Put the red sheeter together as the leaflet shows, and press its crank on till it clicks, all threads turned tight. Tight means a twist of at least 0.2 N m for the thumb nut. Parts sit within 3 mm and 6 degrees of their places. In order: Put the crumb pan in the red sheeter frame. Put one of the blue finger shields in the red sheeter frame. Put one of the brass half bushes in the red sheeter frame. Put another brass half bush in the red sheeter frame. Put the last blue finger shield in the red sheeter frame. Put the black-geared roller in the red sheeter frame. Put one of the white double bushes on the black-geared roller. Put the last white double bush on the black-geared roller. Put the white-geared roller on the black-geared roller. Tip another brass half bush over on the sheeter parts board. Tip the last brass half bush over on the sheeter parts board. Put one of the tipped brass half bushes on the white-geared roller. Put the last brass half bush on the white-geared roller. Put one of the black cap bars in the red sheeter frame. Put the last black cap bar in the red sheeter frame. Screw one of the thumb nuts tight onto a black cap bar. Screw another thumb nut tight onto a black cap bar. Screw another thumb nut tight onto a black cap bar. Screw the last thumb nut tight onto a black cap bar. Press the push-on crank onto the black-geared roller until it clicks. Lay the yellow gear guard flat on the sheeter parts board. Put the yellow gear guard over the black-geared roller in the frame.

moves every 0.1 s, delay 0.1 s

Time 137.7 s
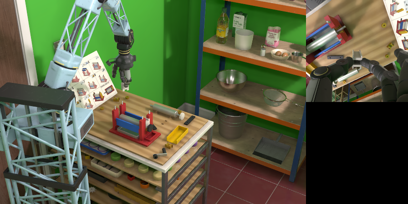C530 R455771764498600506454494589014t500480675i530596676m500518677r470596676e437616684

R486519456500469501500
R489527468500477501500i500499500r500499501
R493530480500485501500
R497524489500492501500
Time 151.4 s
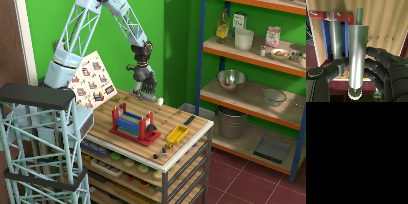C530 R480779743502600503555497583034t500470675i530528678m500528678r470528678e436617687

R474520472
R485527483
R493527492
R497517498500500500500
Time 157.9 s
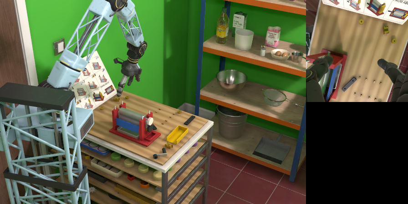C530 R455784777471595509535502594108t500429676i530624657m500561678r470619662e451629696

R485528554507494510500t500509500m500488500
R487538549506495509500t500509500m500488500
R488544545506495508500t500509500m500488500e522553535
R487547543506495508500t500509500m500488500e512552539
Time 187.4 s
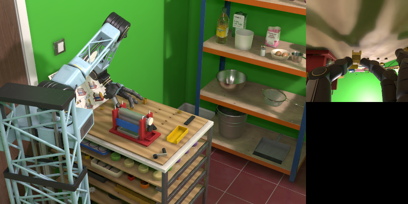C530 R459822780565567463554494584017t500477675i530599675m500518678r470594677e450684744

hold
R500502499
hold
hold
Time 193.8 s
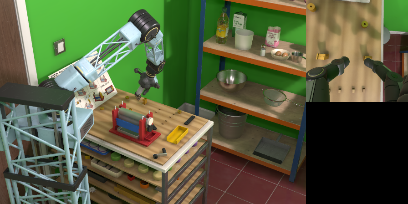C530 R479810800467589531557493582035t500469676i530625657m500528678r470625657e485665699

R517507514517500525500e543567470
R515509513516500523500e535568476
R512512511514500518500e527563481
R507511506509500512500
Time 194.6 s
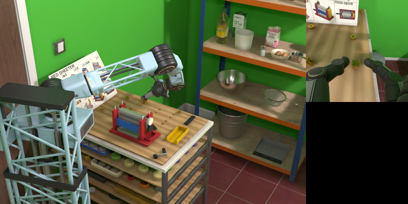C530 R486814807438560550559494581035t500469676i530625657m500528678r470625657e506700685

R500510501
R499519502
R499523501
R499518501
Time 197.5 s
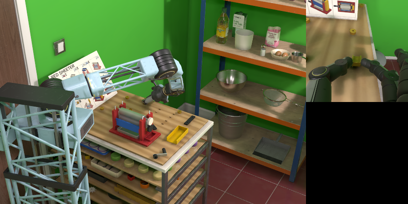C530 R486822807438560551559494580018t500478675i530597675m500519677r470597675e506706686

R499460500
R500449500
R500442500
R500437499
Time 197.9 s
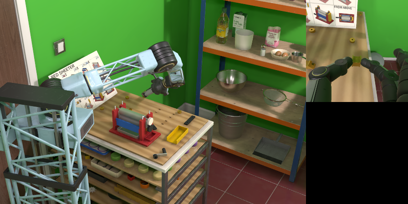C530 R486807807438560551560494580018t500478675i530595676m500519677r470594676e505695684

R498438498498500501500
R495446492491502502500
R490458485484505503500
R485474477476508502500
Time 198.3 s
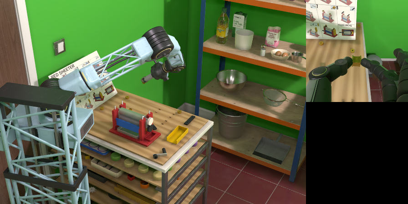C530 R485784806438562549561498579018t500478675i530595676m500519677r470594676e499675681

R481487470471511502500
R478494466465514501500
R476497462462516500500
R474498460460518498500
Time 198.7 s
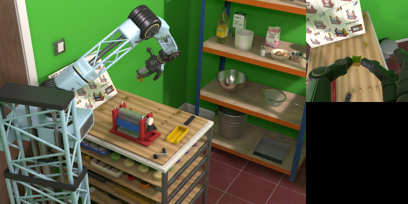C530 R478777794443576532572527564018t500478675i530595676m500519677r470594676e484654687

R474499459459519496500
R475499460460520493500e450474531
R475500461461520491500
R475500461463520489500
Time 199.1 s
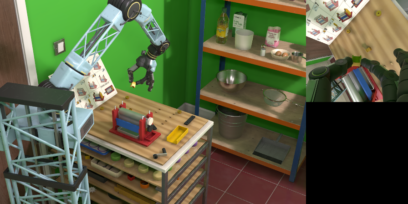C530 R469776777451587501585547521018t500478675i530595676m500519677r470594676e463639698

R475500461464520487500
R475501462465519485500
R474504462465519483500
R478511466469516483500
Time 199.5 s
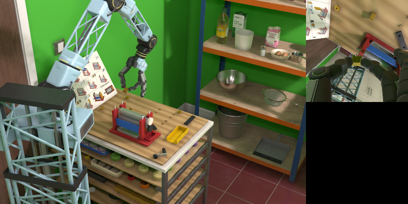C530 R459776761462588471592531475018t500478675i530595676m500519677r470594676e445634709

R482520473475513485500
R489527481483508490500
R494530489491504494500
R498524495496501497500
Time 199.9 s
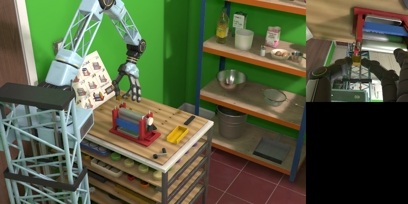C530 R452782749472581448587500451018t500478675i530595676m500519677r470594676e435638720

R498513499
hold
hold
hold
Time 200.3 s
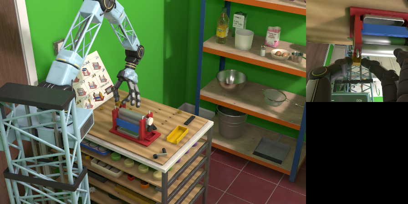C530 R451789748473580446587496450018t500478675i530595676m500519677r470594676e435642725

R501500499
hold
hold
R501500500
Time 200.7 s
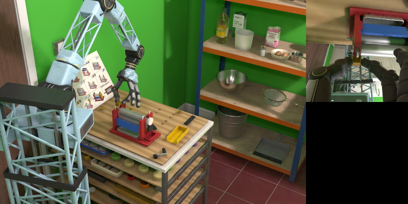C530 R452789748473580446587496451018t500478675i530595676m500519677r470594676e435642724

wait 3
R500503500499501501500
R499506500499501502500
R499507500499501502500
R500505500
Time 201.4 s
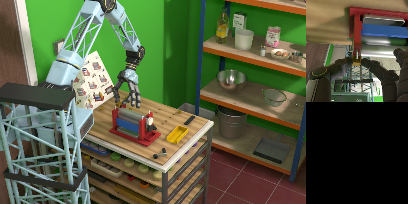C530 R452790748472579445586496450018t500478675i530595676m500519677r470594676e436643725

R500504500
R500504500
hold
hold
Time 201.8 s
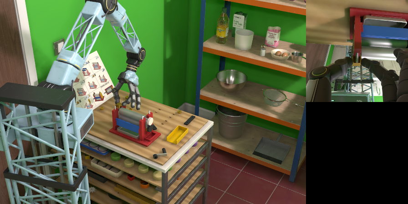C530 R452792748471578445586497450017t500478675i530595676m500519677r470594676e437645726

hold
R499499499499500498500e498499500
R499496499498500496500e495496500
R499497500
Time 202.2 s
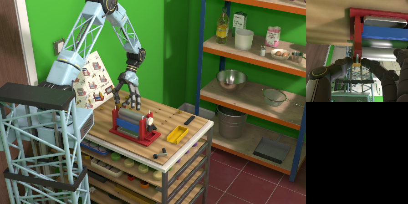C530 R452792748471578445586496449018t500478675i530595676m500519677r470594676e437645726

R500500501
R501502500
R500501499
R499500498
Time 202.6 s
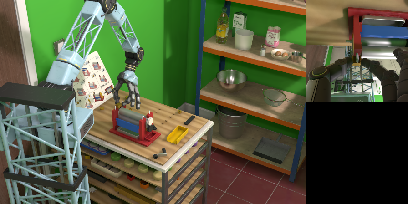C530 R451792748474578444586493450018t500478675i530595676m500519677r470594676e436644727

R499500498
R500501500
R500503500
hold
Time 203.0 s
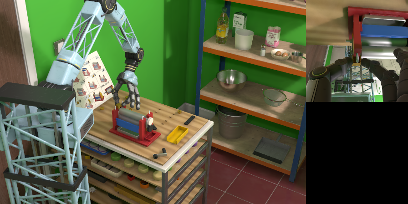C530 R451792747474578444586493450018t500478675i530595676m500519677r470594676e436644727

R500501500
hold
hold
hold
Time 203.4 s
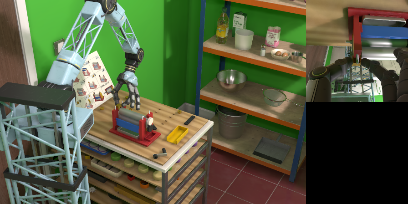C530 R451793747474578444586493450018t500478675i530595676m500519677r470594676e436645727

hold
hold
R500499501
hold
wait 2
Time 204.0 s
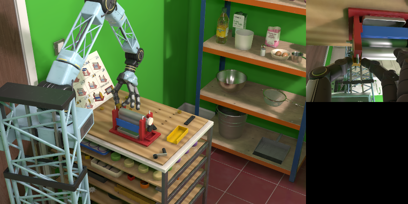C530 R451793748474578444586493450018t500478675i530595676m500519677r470594676e436645727

R500503500
R501505501500500501500
R501504501
hold
hold
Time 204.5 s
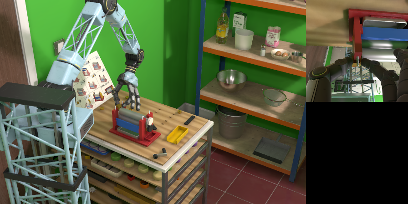C530 R451794748473578444586494450017t500478675i530595676m500519677r470594676e437646728

hold
hold
R500501500t500508497m500488496
Rt500503499m500495499
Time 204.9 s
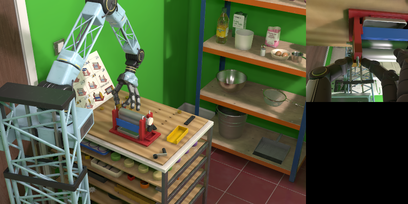C530 R451794748473578444586494450017t500478675i530595676m500519677r470594676e436646728

Rt500499500m500501500
hold
Rt500499500m500501500
Rm500501500
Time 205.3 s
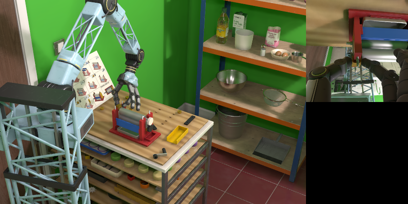C530 R451794748473578444586494450020t500476675i530595676m500520677r470594676e436646728

Rt500498500i500502499m500504500r500502499
Rt500496500m500505501
Rt500497500m500506501
hold
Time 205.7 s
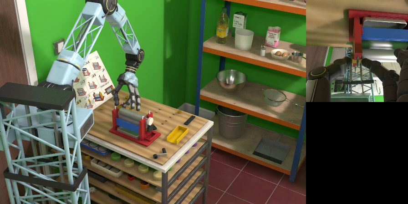C530 R451794748473578444586494450024t500474675i530596675m500522677r470595675e437646728

hold
hold
R500492500501500501500t500499500i500502499m500504501r500502499
R501485501503499502500t500498500i500514493m500506501r500513493
R503478504508495505500i500520488m500504500r500521488
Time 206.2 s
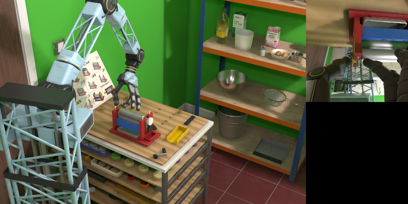C530 R451794748473578444586494450030t500473675i530597675m500526677r470596675e436646727

R504478508514491509500t500498500i500519488m500501500r500520488
R507480514522486513500i500514489m500499500
R508486516528483516500i500509493r500509493
R510491516531481515500i500506495r500507495
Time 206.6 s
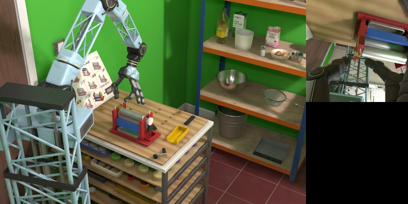C530 R453785752469584455591512461035t500471676i530618662m500529678r470617663e439637718

R510496516531481514500
R509498517530481511500r500503498
R508500516530482509500i500501499e534499462
R508500515530482507500
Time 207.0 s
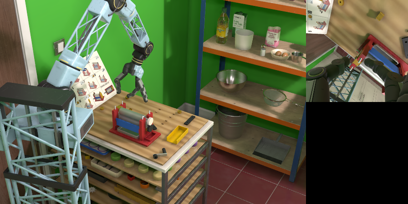C530 R456783759461590482592540498035t500470676i530624658m500528678r470625657e450633703

R509501514530483506500
R508501515529483505500
R508506515530484503500r500502498
R508512515531484502500
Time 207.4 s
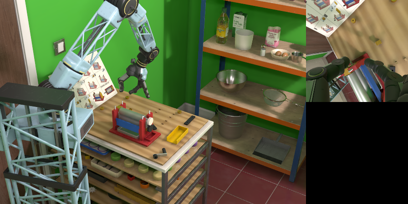C530 R459783766454589507584540537035t500470676i530624657m500528678r470623658e464635689

R508520514530485501500
R508528514528486500500
R506534513527488498500e550550473
R505536511524490498500e544552477
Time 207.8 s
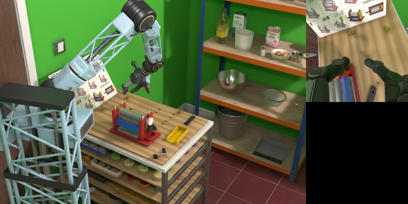C530 R462790772449580530571520567035t500470676i530624657m500528678r470623659e483647675

R504534510521492498500e540554478
R503525507514495498500e530543481
R502512503507498499500
hold
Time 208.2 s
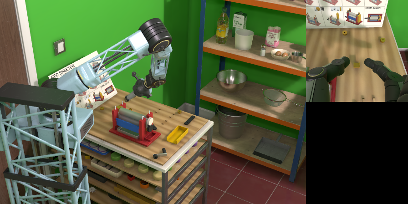C530 R464802777446571545562498578035t500470676i530624657m500528678r470623659e499666668

hold
hold
hold
R499508500
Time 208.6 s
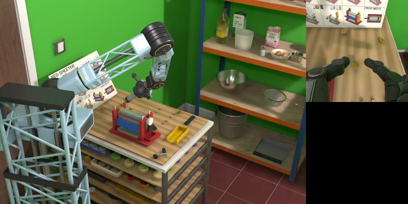C530 R464803777446570546562496578035t500470676i530624657m500528678r470623659e500668667

R500516500
R500524500
R500526500
R499525500
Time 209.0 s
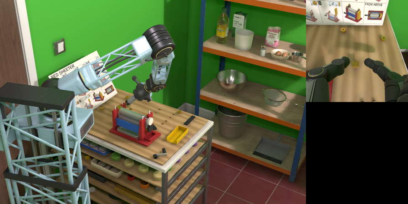C530 R464808777446570546562496578035t500470676i530624657m500528678r470623659e502673668

R500522500
R501520500
R500519499
R499516499
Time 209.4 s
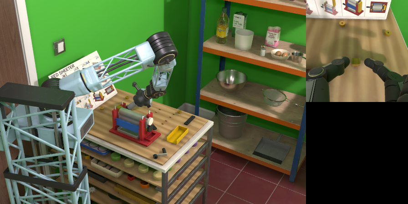C530 R464817777446570546562496578035t500470676i530624657m500528678r470623659e505681669

R499512500
R500506500
hold
hold
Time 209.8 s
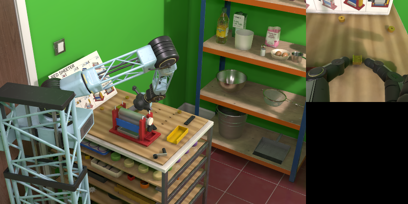C530 R464823777446570546562496578035t500470676i530624657m500528678r470623659e506685670

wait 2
Rt500503500m500497500r500502498
R500499500t500506500m500494500
Rt500509500m500491500
Rt500504500m500497500
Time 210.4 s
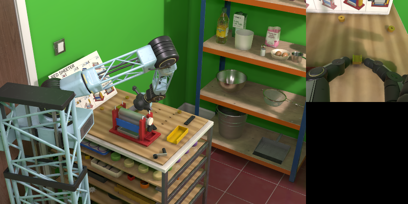C530 R464823777446570546562496578030t500472676i530624657m500526678r470622659e506685670

Rt500503499i500498502m500495498r500501499
Rt500507498i500494505m500489496r500498501
Rt500511496i500493506m500483494r500494505
Ri500492506r500493506
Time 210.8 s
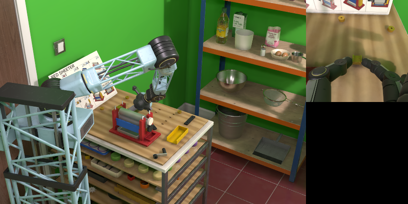C530 R464822777446570546562496578020t500477675i530623659m500520677r470620661e506685670

Ri500492506r500494505
Ri500492506r500495504
Ri500492505r500495503
Ri500492505r500497502
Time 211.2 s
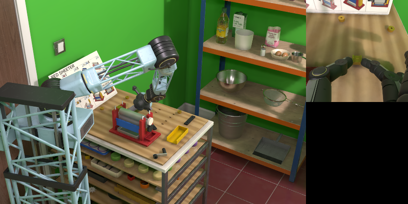C530 R464822777446570546562496578018t500478675i530613666m500519677r470611668e506685670

Ri500492505r500498501
Ri500492505r500496503
Ri500492505r500496502
hold
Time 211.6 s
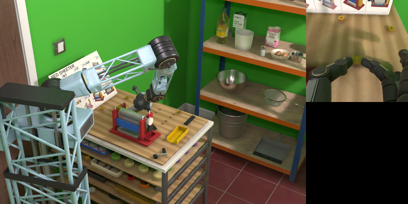C530 R464822777446570546562496578018t500478675i530603672m500519677r470607670e506685670

Ri500496502r500501499
R500498500
R500492500
R500483500
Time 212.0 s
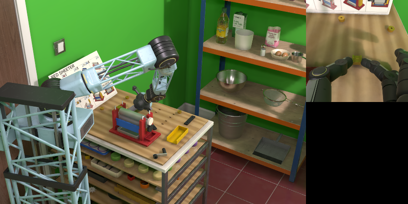C530 R464822777446570546562496578018t500478675i530597676m500519677r470602674e506685670

R499469500i500499500
R499456500
R500443500
R501436500499500500500i500499500
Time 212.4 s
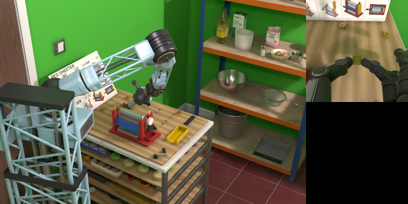C530 R464811777446570546562496578018t500478675i530596676m500519677r470603674e503675668

R501435498498501500500
R501439495495502501500
R505452487487505503500e466453499
R510466479477509505500e463457512
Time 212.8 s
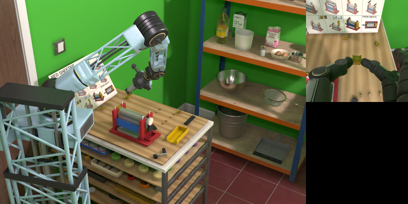C530 R464786776447572545564498577018t500478675i530595676m500519677r470603674e491653664

R514483471469514506500
R516492467464517505500
R517498464461519502500
R518499462459520500500
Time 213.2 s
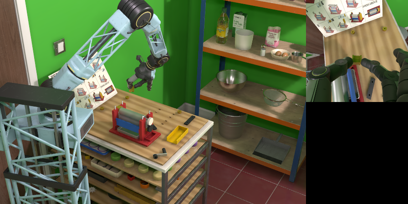C530 R469777765448582525575529559018t500478675i530595676m500519677r470603673e476637672

R519500461458521497500
R520501460457522495500
R519501460457522491500
R519502459458522489500e484510540
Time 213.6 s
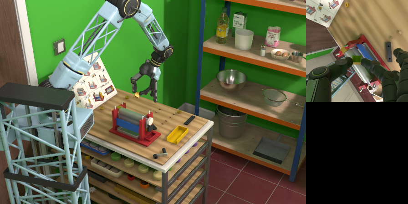C530 R477776749453588492587548511018t500478675i530595676m500519677r470603673e463633687

R518502460459521486500e487514539
R518504460459520484500
R516511466464516484500
R513522472471512486500
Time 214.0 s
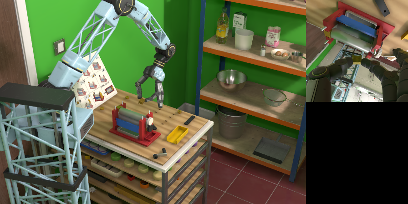C530 R484777732460581457589524462018t500478675i530595676m500519677r470603673e457637702

R509530480481507490500
R506533489490503494500
R502524496496501498500
R500512498498500499500
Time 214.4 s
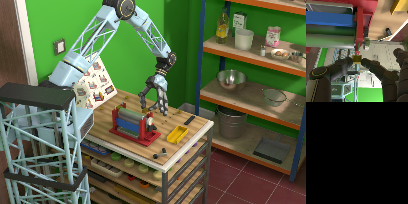C530 R489787723465572440585498447018t500478675i530595676m500519677r470603673e458648714

R500502499
hold
hold
R501503501499499501500
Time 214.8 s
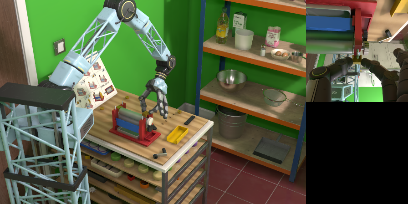C530 R489789723465571439585497447018t500478675i530595676m500519677r470603673e458650716

R502505502497499502500
R501506502497499502500
R501506501
R500504499
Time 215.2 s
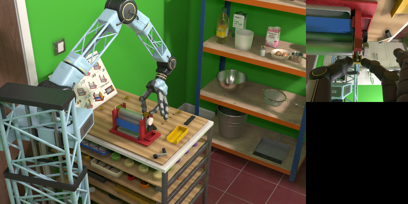C530 R489791723465569437586497448018t500478675i530595676m500519677r470603673e459653718

R500504499
hold
hold
hold
